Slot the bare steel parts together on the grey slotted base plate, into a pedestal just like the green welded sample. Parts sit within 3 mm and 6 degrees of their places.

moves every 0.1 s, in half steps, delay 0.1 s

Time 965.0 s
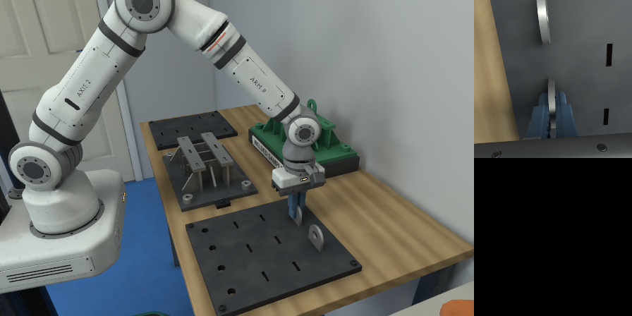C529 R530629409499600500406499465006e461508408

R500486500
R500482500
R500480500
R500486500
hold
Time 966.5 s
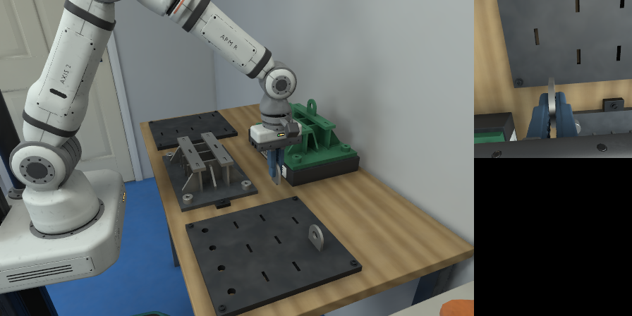C529 R514608430500600499406500465006e441495416

R431484586
R430488588
R430490588
R433492587
R434494585
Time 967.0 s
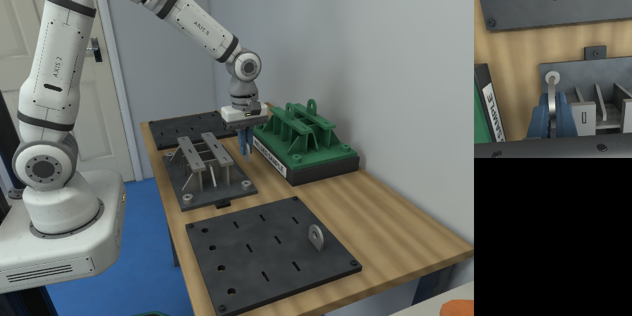C529 R496605452500600499406500465006e429490422

R435496584
R438496583
R442500578
R446504571
R459510553
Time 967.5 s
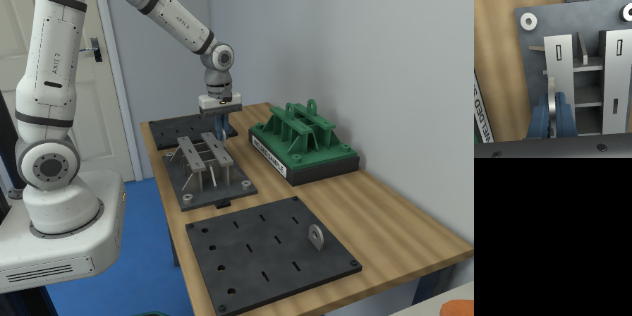C529 R481605472500600499406500465006e422489428

R474512534
R488510514
hold
hold
hold
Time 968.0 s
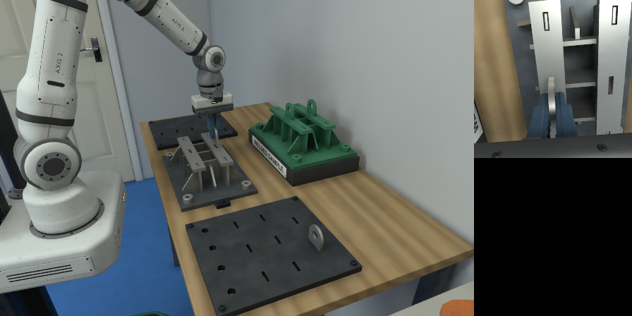C529 R479607475500600500406500465006e422489430

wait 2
R502502501499500502500
R502504501
R502506501
R500508500
R498510499
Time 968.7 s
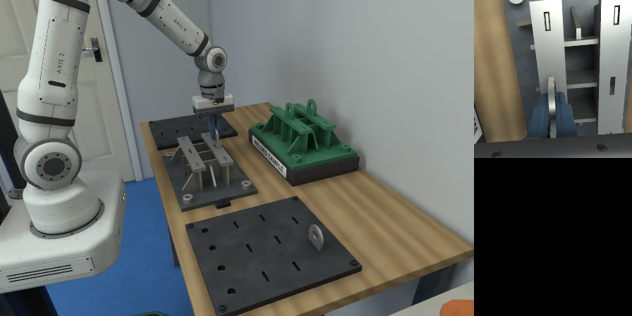C529 R479608475499600499406499465006e423490431

R500510500
R500510500
R500510500
hold
hold
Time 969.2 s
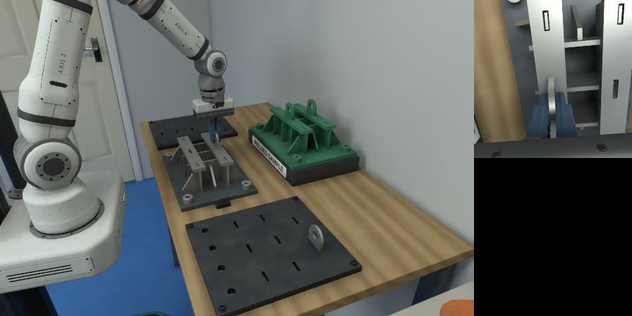C529 R479610475499600499406499465006e424491432

R500502500500500500514
hold
hold
hold
hold
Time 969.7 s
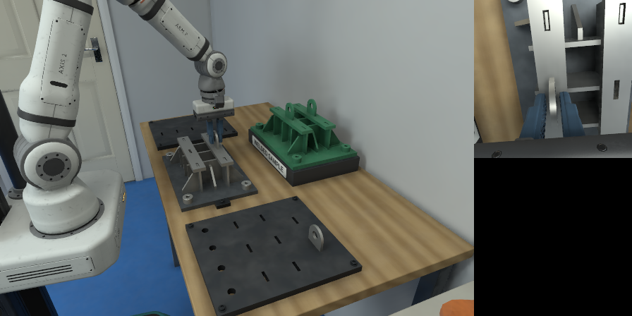C529 R479611475499600499406499465020e425491432

hold
R500496500
R500482500
R500466500
R503448495
R509440487
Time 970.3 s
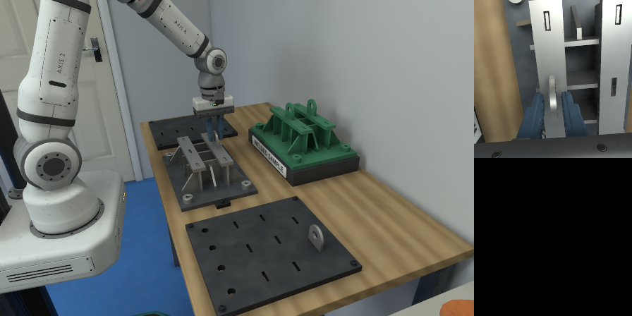C529 R479605475499600499406499465020e422489429

R528454458
R546478432
R560498414
R562506410
R563512408
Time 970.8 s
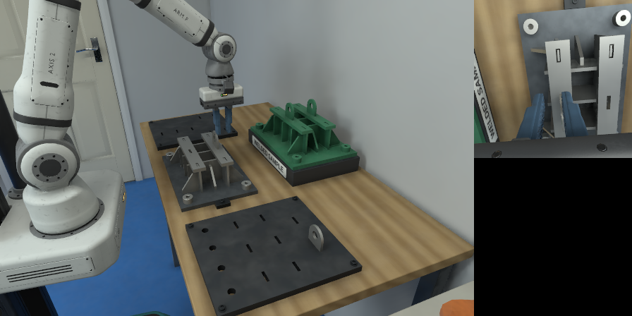C529 R491599458498600500406498465020e423488423

R563516407
R564518405
R565520403
R566520401499500497500
R566522401
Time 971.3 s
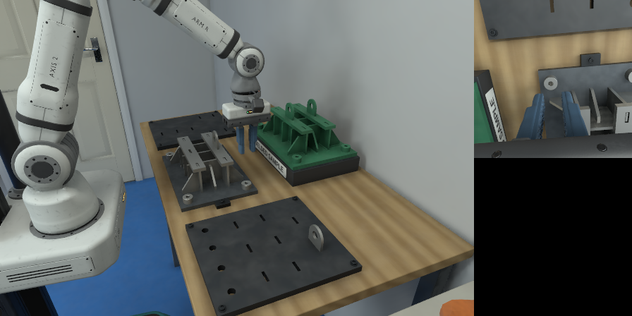C529 R507604434499600500406499465020e433491417

R565522403
R564522405
R563522407
R563522408
R561524412
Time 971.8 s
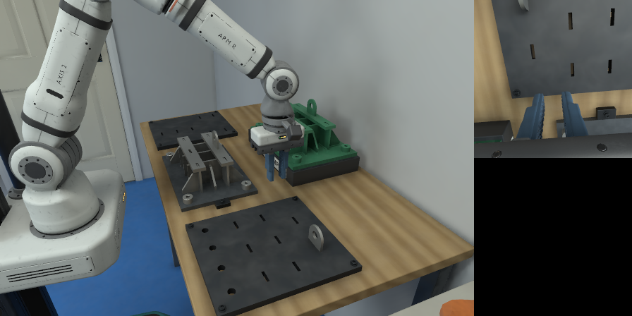C529 R523609410499600500406499465020e447498408

R557526415
R555526418
R549526426
R537526445
R523524464
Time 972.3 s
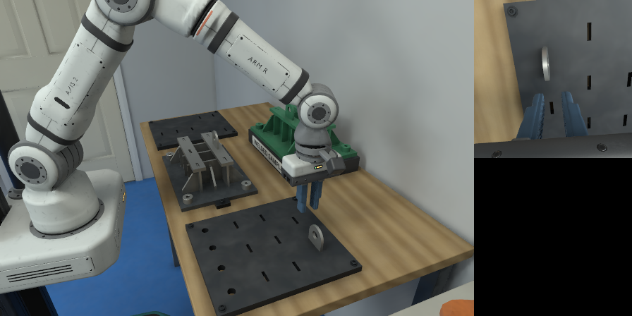C529 R536615391499600500406499465020e459507400

R511514483
hold
hold
hold
R500500500
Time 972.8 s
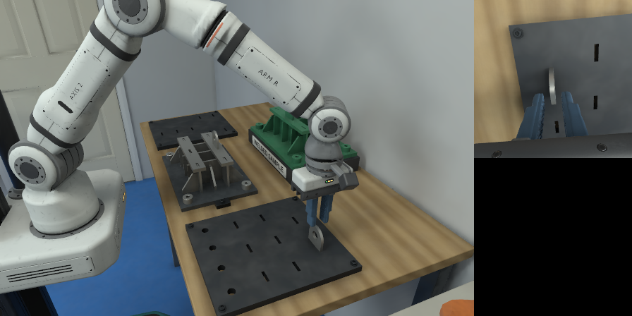C529 R538618388499600500406499465020e460509399

R500502500
R500512500
R500526500
R500540500
R500546500
R500542500
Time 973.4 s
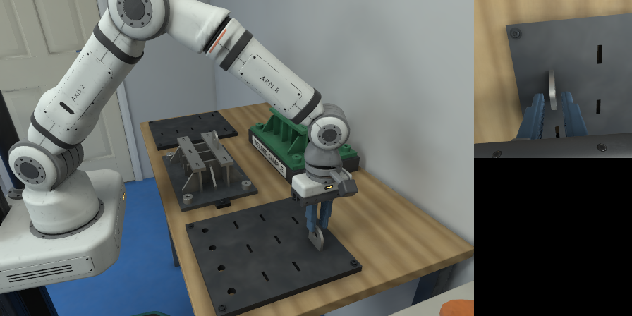C529 R538625388499600500406499465020e463511398

R500534500
R500518500
hold
R500500500
R500500500500500500480
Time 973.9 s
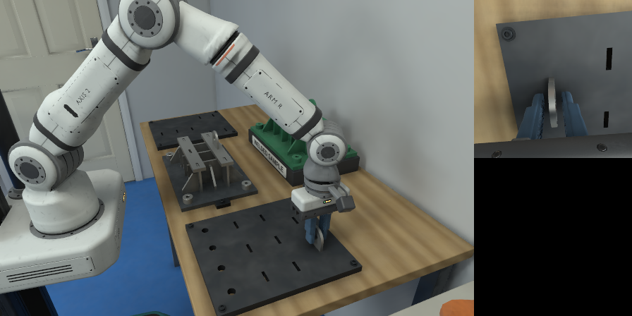C529 R538630388499600500406499465020e465513398

hold
hold
hold
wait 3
R500496500
R500492500
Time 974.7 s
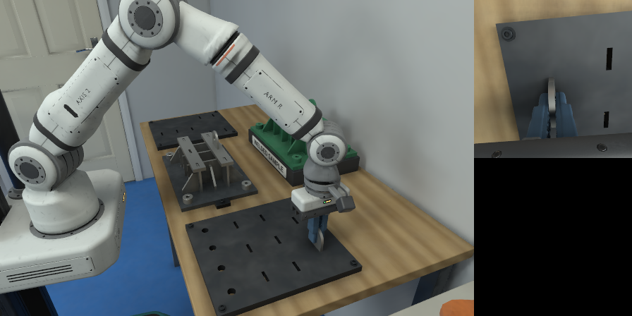C529 R538630388499600500406499465006e465513398

R500488500
R500486500
R500482500
R500480500
R498486499
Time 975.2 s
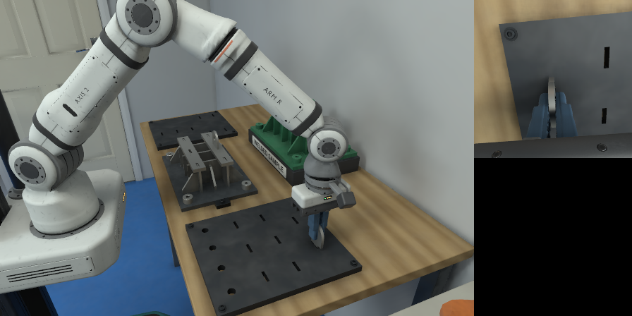C529 R538626388499600500406499465006e464512398

hold
hold
hold
R494488508
R485474517
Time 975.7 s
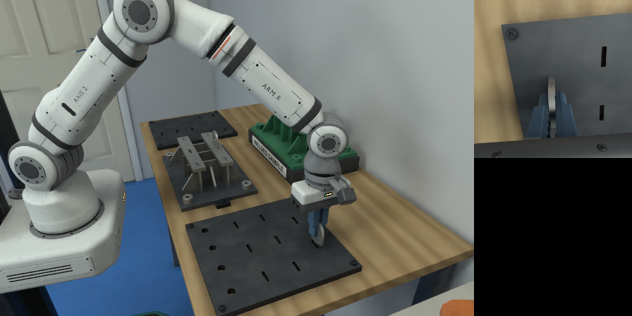C529 R537624389499600500406499465006e463511398

R466464536
R448462554
R435464566
R430468572
R426472574
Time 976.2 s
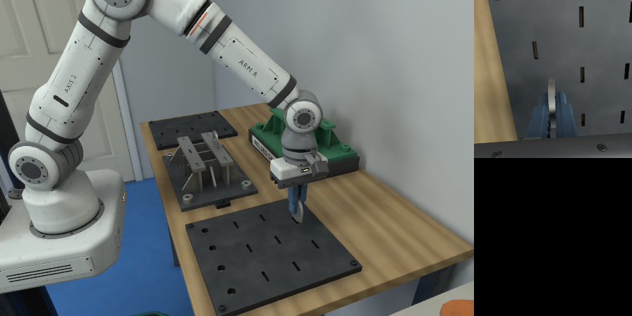C529 R525616402500600500406500465006e451500405

R425472576
R424474578
R424476578
R421476579
R421476581
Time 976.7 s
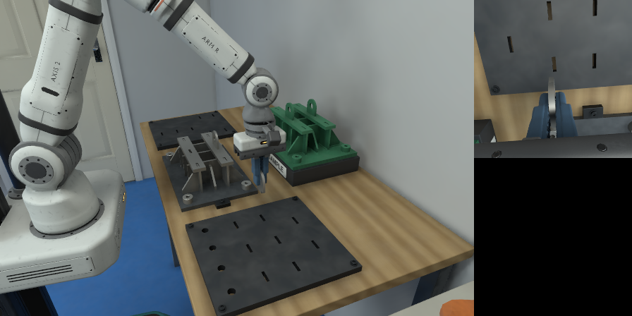C529 R505610422500600499406500465006e434491413

R420476582
R421478583
R422480582
R423480580
R424482578
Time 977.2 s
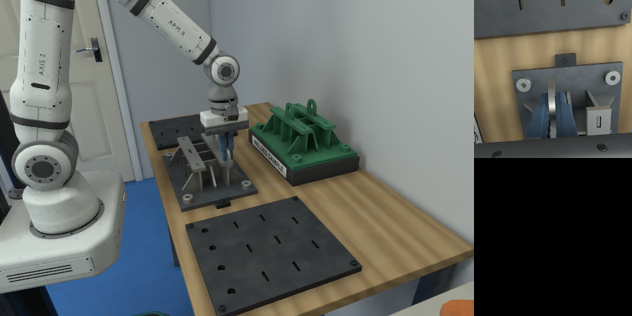C529 R483604445500600499406500465006e418486417

R425486576
R428490575
R430494575
R433502569
R439510563
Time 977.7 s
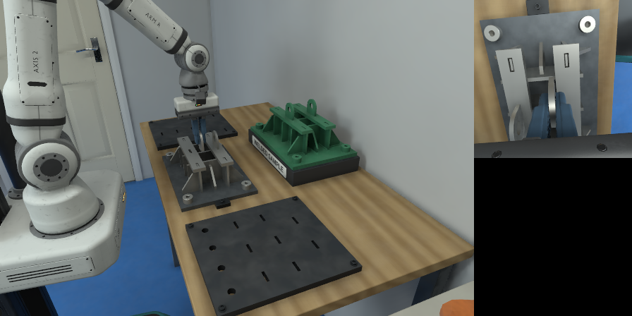C529 R466603461500600499406500465006e409485419

R457520545
R475524528
R492518512
R498506504
hold
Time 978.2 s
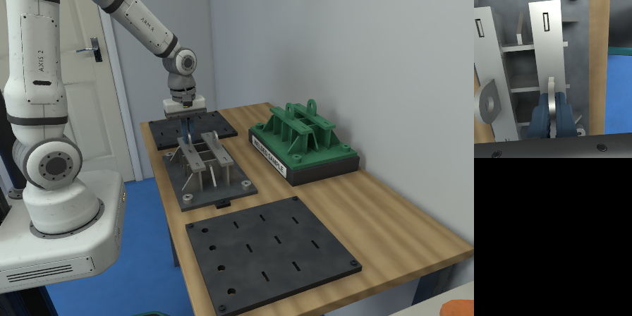C529 R460607468499600499406499465006e410485422

hold
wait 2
R500502500
R500504500
R500506500
R500508500
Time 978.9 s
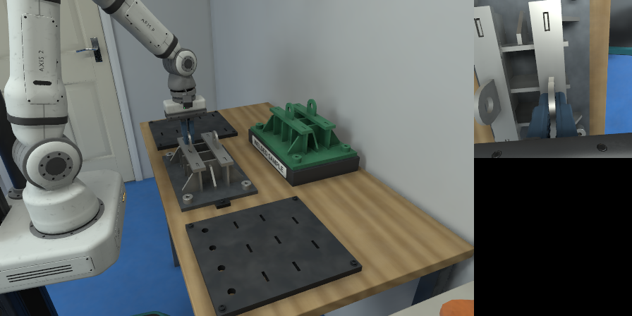C529 R460608468500600499406499465006e410485422

R500510500
R500510500
R500510500
R500510500
hold
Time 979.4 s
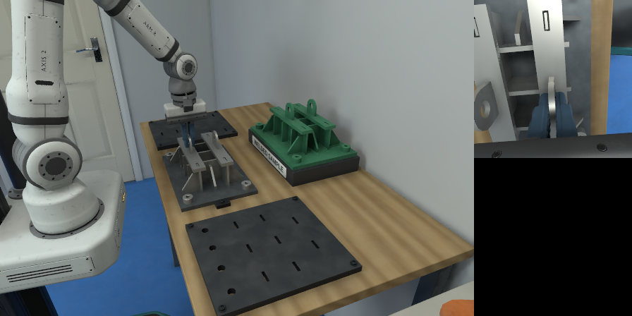C529 R460610468499600499406499465006e412486424

R500502500
hold
hold
R500500500
hold
hold
hold
R500500500500500500514
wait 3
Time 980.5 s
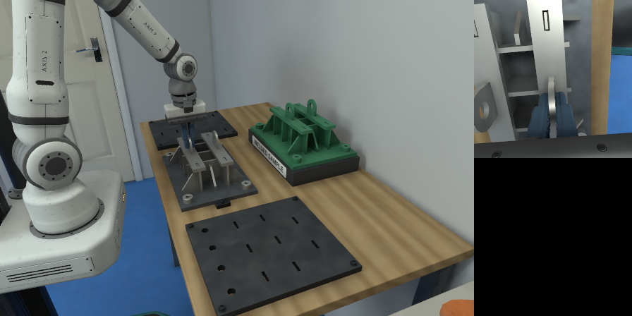C529 R460610468499600499406499465016e412486424

hold
hold
R500494500
R500482500
R500464500
R498444499
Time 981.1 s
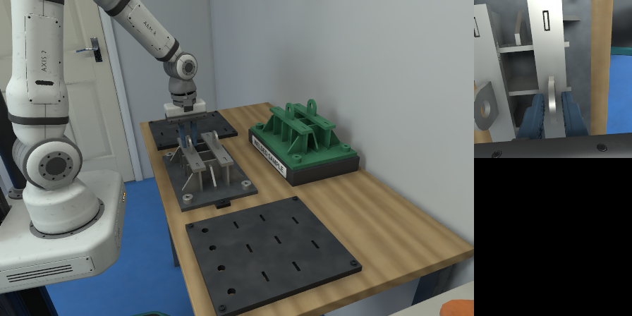C529 R460608468500600499406499465020e410485422

R501428494500500500540
R506418485500500500540
R512420468500500500540
R520432447500500500540
R527446429499500502540
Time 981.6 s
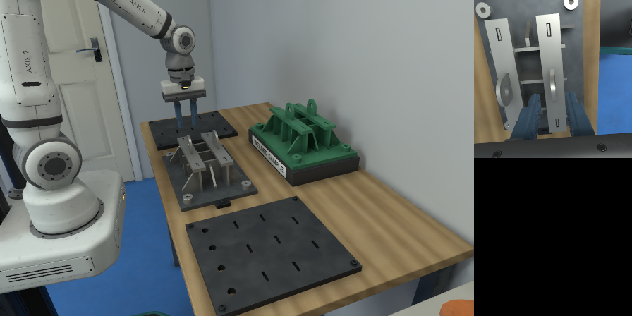C529 R462588462500600500406500465042e399483412

R533460418499500502540
R535468414498500499540
R532474415498500499540
R528478424498500499540
R522484444498500499532
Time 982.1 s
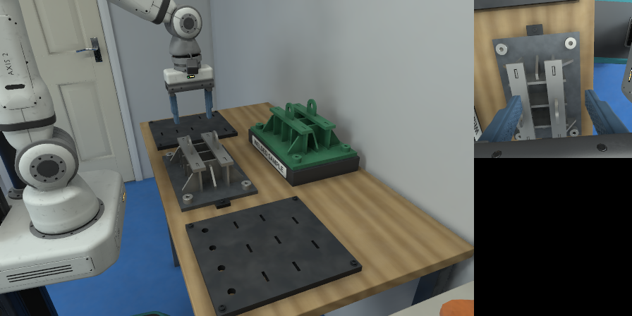C529 R470579441499600500406499465087e393483407

R516488463
hold
hold
R500502500
hold
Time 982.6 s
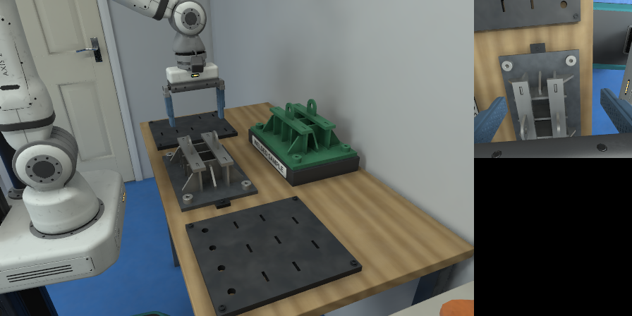C529 R472578437500600500406500465110e392483407

hold
hold
hold
hold
hold
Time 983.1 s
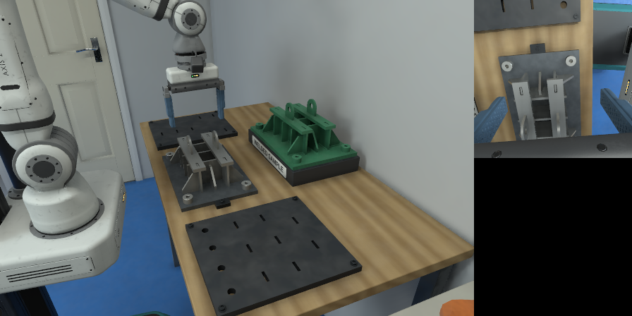C529 R472578437500600499406499465110e392483407

hold
hold
hold
hold
hold
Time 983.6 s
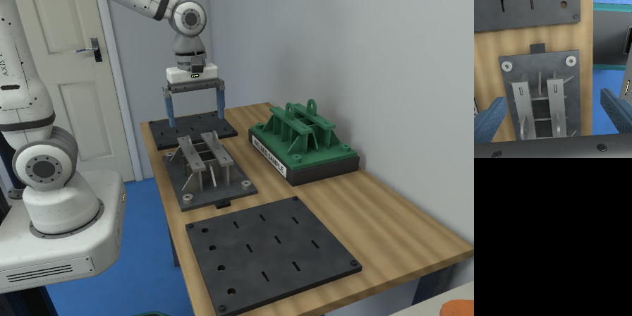C529 R472578437500600499406499465110e392483407

done
